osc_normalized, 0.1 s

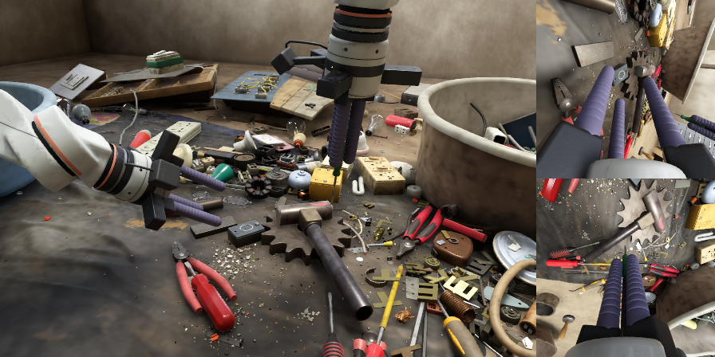R 684 -242 193, 10 7 -99, 66 75 12, 10. L 676 -43 79, 68 -47 -57, 51 -25 82, 51. Camera 186 -320 388, 85 31 -42, 35 -94 2

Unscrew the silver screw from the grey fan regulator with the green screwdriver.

[0.012, -0.021, 0.004, -0.009, 0.007, 0.008, 1.00, 0.004, -0.025, -0.008, -0.005, -0.020, -0.017, 0.11]
